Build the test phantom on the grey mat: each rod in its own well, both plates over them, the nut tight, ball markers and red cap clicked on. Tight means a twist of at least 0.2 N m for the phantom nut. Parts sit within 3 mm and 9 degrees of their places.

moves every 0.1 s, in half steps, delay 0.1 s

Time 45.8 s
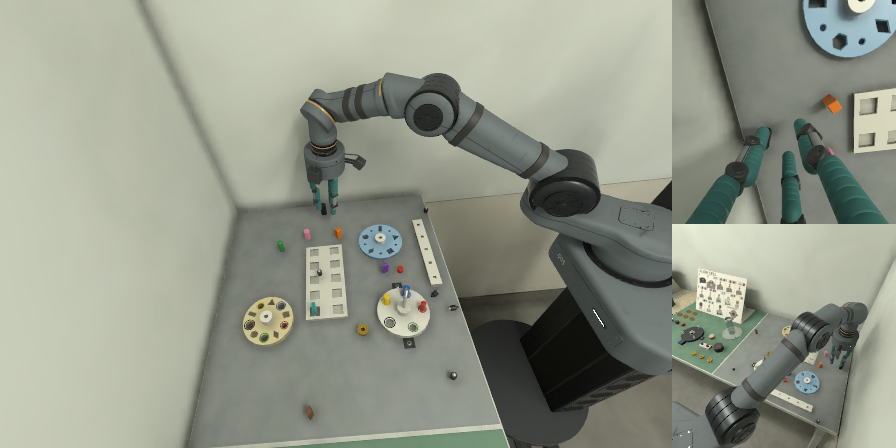C548 R479662415494600503559506420036e537585390

R487508520
hold
hold
hold
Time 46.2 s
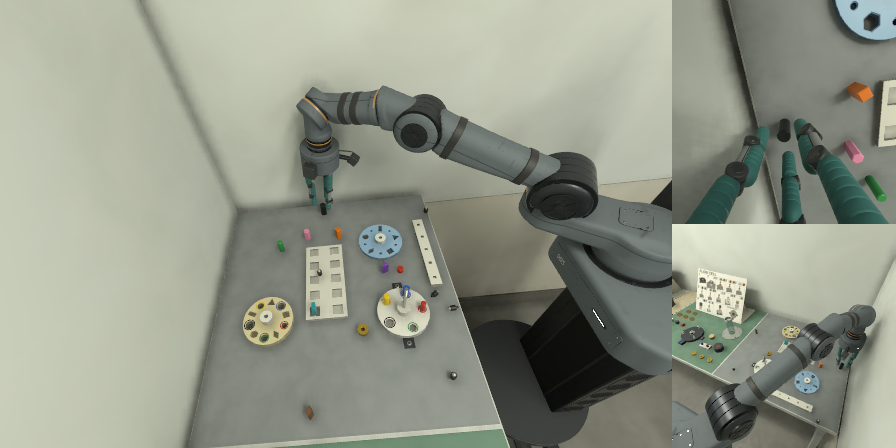C548 R477664419493600504559507420036e536589391

R498500501
R498502501
R498516501
R496528499
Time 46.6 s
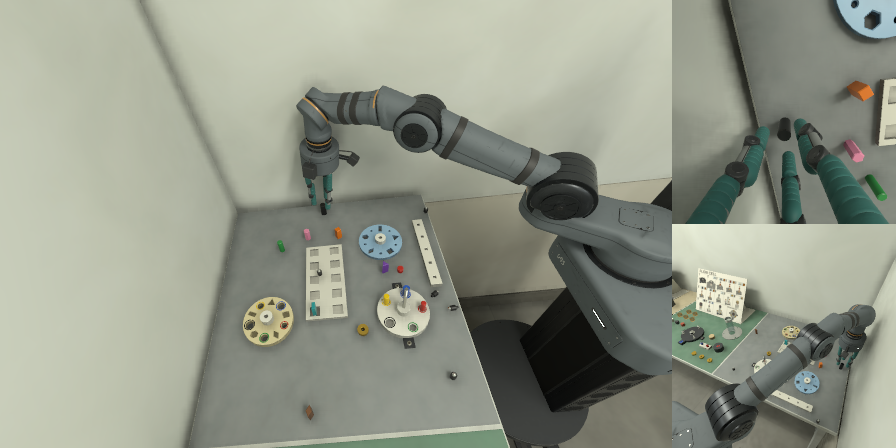C548 R477664419492600504559508420036e536590391

R496530501
R498524501
R498514501
hold
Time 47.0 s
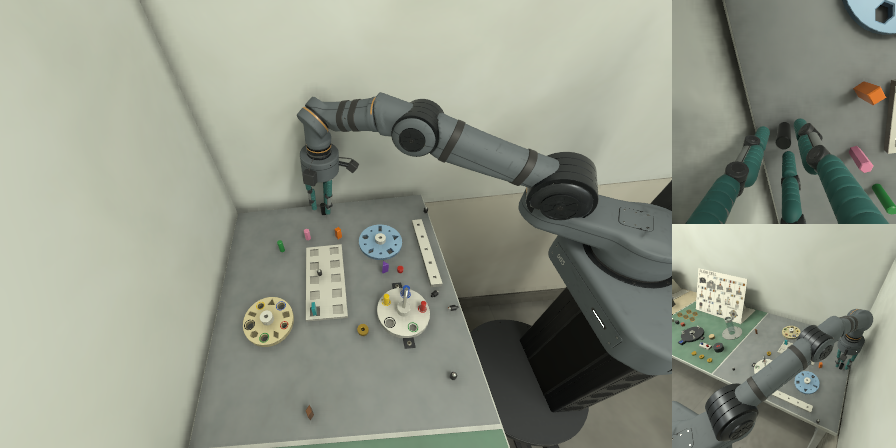C548 R476670419493600504559507420036e535592391

hold
R500498500501500502474
hold
R502498499500500500500
